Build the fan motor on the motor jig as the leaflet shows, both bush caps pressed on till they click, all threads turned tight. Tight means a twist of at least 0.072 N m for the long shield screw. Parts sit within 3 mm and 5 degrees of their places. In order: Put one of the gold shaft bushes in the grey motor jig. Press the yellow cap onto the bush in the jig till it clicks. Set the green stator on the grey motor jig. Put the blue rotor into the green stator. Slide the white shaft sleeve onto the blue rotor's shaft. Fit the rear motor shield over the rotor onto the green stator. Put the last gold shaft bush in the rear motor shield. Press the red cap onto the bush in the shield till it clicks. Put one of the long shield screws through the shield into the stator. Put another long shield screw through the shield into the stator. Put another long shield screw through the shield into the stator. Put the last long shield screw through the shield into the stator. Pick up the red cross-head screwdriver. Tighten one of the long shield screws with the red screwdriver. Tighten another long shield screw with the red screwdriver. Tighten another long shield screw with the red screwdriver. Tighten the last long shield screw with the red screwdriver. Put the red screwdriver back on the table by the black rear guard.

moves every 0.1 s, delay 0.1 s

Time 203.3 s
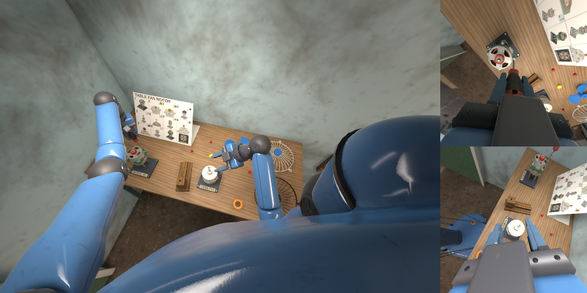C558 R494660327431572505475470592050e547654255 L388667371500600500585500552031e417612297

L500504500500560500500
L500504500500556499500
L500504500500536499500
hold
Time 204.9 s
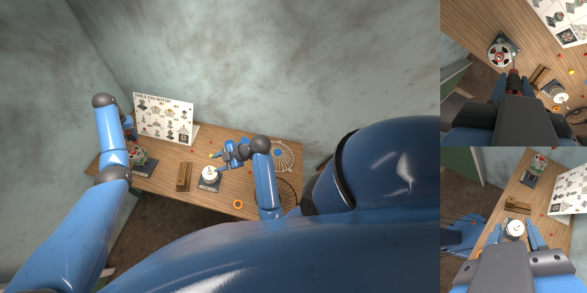C558 R494660327431572505475470592050e547654255 L391665365500600500593500538031e419618292

L495499479500447500500
L490500480499447499500
L488500484499447499500
L488501489500447500500
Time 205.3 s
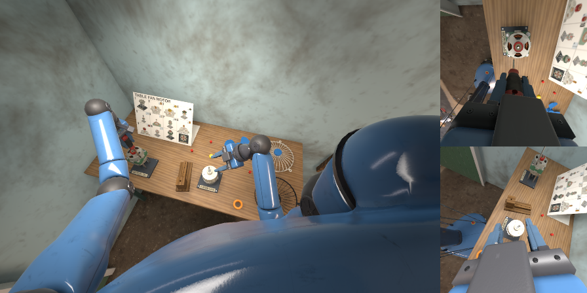C558 R494660327431572505475470592050e547654255 L388665357500600500545500589031e419625286

L490501494500447501500
L493500497500448500500
L497500498500448500500
L499500499500447500500
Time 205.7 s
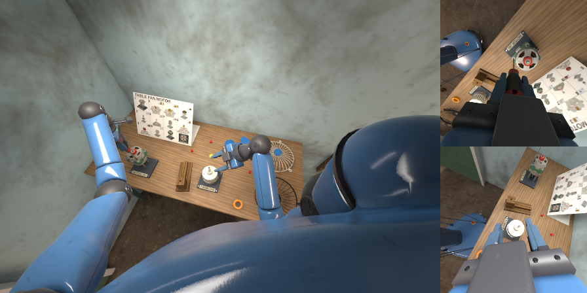C558 R494660327431572505475470592050e547654255 L384665354500600500457500590031e417626284

L500499500500447500500
L500499500500448500500
L500500500500448500500
L500500500500451500500
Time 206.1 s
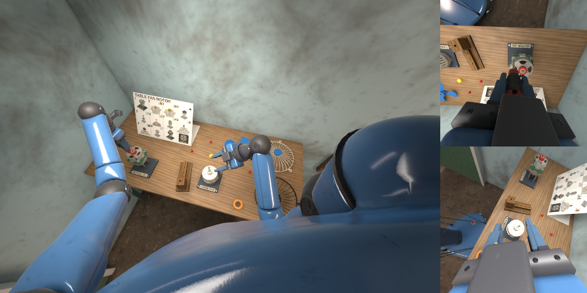C558 R494660327431572505475470592050e547654255 L384665354500600500405500531031e417626284

L500499499500470500500
L500499499500490500500
hold
hold
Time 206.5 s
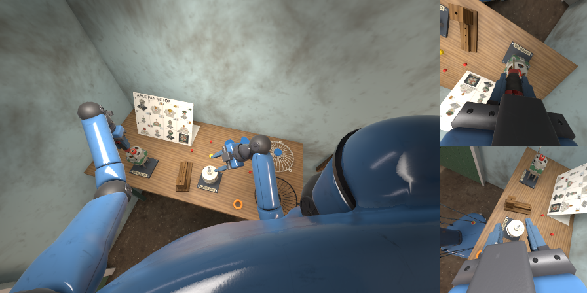C558 R494660327431572505475470592050e547654255 L384665354500600500400500494031e417627284

L501500500500500500500
L501501500
L501503500
L501505500500504500500
L500504499500523500500
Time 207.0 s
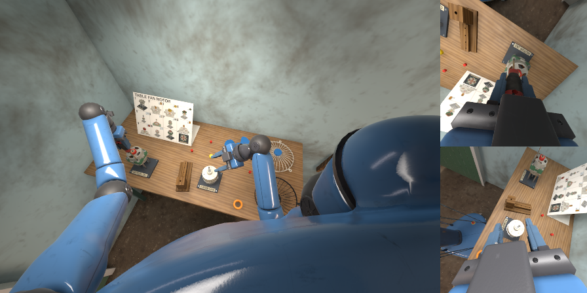C558 R494660327431572505475470592050e547654255 L384666354500600500400500494031e417627284

L500503500500544500500
L500504500500553500500
L500504500500556500500
L500504500500556499500
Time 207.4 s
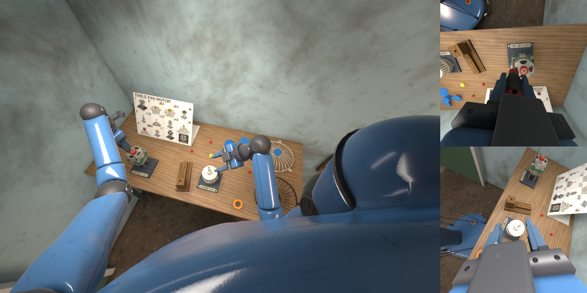C558 R494660328431572505475470592050e547654255 L384666354500600500412500548031e417627284

L500504500500555499500
L500504500500555500500
L501504500500556500500
L500504500500556500500
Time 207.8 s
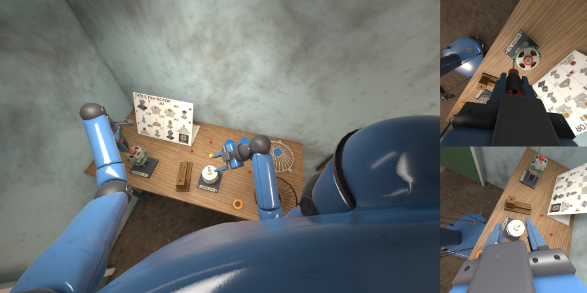C558 R494660327431572505475470592050e547654255 L384666354500600500477500597031e417627284

L500504500500556499500
L500504500500555499500
L500504500500556499500
L500504500500556500500
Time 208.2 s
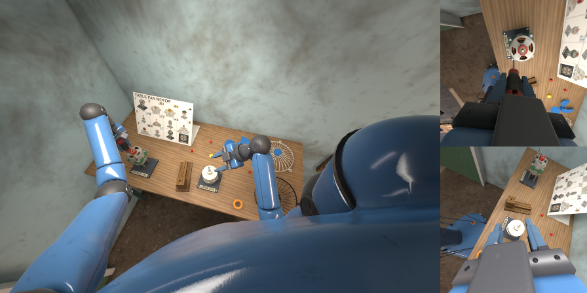C558 R494660327431572505475470592050e547654255 L384666354500600500558500582031e417627284

L500504500500556500500
L500504500500556499500
L500504500500555499500
L500504500500555499500
